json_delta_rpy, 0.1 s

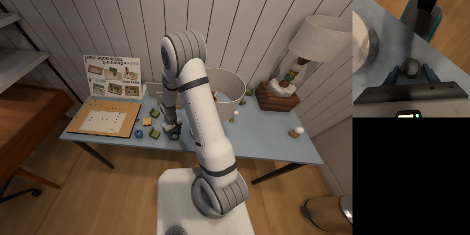R 403 132 19, -21 -14 -97, -55 84 0, 64. Base. Camera -2 146 752, 60 -3 -80, -6 -100 0

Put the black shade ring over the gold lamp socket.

{"arm": {"position": {"x": -0.5, "y": -0.7, "z": -0.1}, "grip": 0.41}}
